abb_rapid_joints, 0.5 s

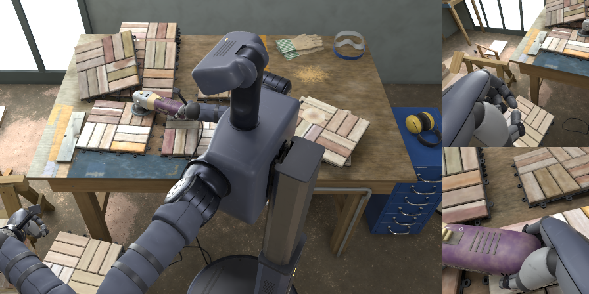R joints 4 33 -18 94 -12 -69 135, 546 -400 68, 66 10 -75, -2 -99 -15, 37, tips 13 13 127, 20 72 125, 4 57 125, -12 58 122, -28 60 109. L joints 39 87 -44 99 122 -54 -13, 473 380 322, -16 -44 -88, -94 34 0, 0, tips 18 -37 106, 19 -56 108, 6 -44 74, -10 -40 66, -21 -39 60. Torso joints 828. Base. Camera -261 698 1380, 32 -58 -75, -88 -48 1
T_ROB_R: MoveAbsJ [3.9,32.6,-18.2,94.4,-12.0,-68.8,135.3], vmax, fine, tool0;
T_ROB_R: g_MoveTo 36.6;
T_ROB_R: Set_thumb [13.3,12.9,127.0];
T_ROB_R: Set_index [19.6,71.9,125.2];
T_ROB_R: Set_middle [3.7,57.2,125.4];
T_ROB_R: Set_ring [-12.2,58.2,122.0];
T_ROB_R: Set_little [-27.5,60.4,109.4];
T_ROB_L: MoveAbsJ [39.0,87.1,-44.1,98.9,122.2,-53.6,-12.6], vmax, fine, tool0;
T_ROB_L: g_MoveTo 0.0;
T_ROB_L: Set_thumb [17.9,-37.4,106.2];
T_ROB_L: Set_index [18.6,-56.2,107.7];
T_ROB_L: Set_middle [6.3,-43.9,74.4];
T_ROB_L: Set_ring [-9.6,-40.1,65.9];
T_ROB_L: Set_little [-20.9,-38.9,59.5];
Set_torso [828.4];
Set_base [0.0,0.0,0.0];

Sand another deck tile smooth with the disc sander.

T_ROB_R: MoveAbsJ [18.7,25.5,-22.0,78.0,-13.0,-62.6,130.0], vmax, fine, tool0;
T_ROB_R: g_MoveTo 21.6;
T_ROB_R: Set_thumb [17.5,34.7,125.9];
T_ROB_R: Set_index [20.0,53.2,120.3];
T_ROB_R: Set_middle [4.3,46.9,120.8];
T_ROB_R: Set_little [-28.0,60.6,109.4];
T_ROB_L: MoveAbsJ [38.8,87.3,-44.2,98.9,122.7,-53.4,-13.1], vmax, fine, tool0;
T_ROB_L: Set_thumb [17.7,-37.5,106.6];
T_ROB_L: Set_index [18.7,-56.2,107.4];
T_ROB_L: Set_middle [6.2,-43.8,74.7];
T_ROB_L: Set_ring [-9.7,-39.6,66.0];
T_ROB_L: Set_little [-20.7,-38.8,59.6];
Set_base [0.0,-0.1,0.0];
